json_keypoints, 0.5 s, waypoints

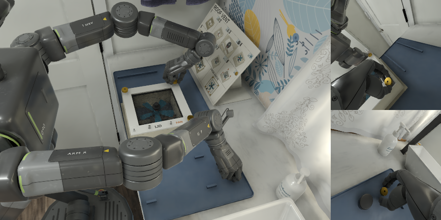R 632 -103 19, 0 0 -100, 61 -79 0, 34, tips 15 22 124, 24 72 126, 6 72 125, -10 40 66, -21 40 59. L 500 287 114, 0 5 -100, 99 -14 -1, 16, tips 14 -28 124, 23 -61 125, 6 -58 125, -10 -43 56, -22 -42 51. Base. Camera 354 -525 822, 9 67 -74, 99 -12 2
{"right": {"points": [632.0, -102.7, 138.8, 615.5, -81.0, 18.8, 648.9, -124.0, 18.8], "thumb": [15.1, 22.3, 124.2], "index": [23.8, 71.7, 125.6], "middle": [6.3, 71.7, 125.3], "ring": [-9.7, 40.1, 65.9], "little": [-21.0, 39.5, 59.4]}, "left": {"points": [499.7, 281.0, 233.5, 517.6, 284.0, 113.5, 481.9, 289.0, 113.7], "thumb": [14.0, -28.4, 124.2], "index": [23.3, -60.8, 125.0], "middle": [5.6, -58.1, 124.7], "ring": [-10.0, -43.4, 55.5], "little": [-21.6, -41.6, 50.9]}, "base": [0.0, 0.0, 0.000]}

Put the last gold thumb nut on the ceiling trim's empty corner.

{"right": {"points": [631.8, -102.6, 138.3, 620.6, -87.9, 18.4, 643.0, -116.7, 18.3], "thumb": [15.2, 30.2, 124.2], "index": [23.9, 59.7, 125.7], "middle": [6.2, 61.7, 125.3], "little": [-20.7, 39.5, 59.5]}, "left": {"points": [498.7, 280.7, 233.1, 510.1, 285.6, 113.3, 488.9, 288.6, 113.3], "thumb": [13.2, -42.2, 120.3], "index": [22.3, -54.9, 123.2], "middle": [5.6, -55.2, 123.4], "ring": [-9.9, -42.9, 55.7], "little": [-20.9, -41.3, 51.2]}}
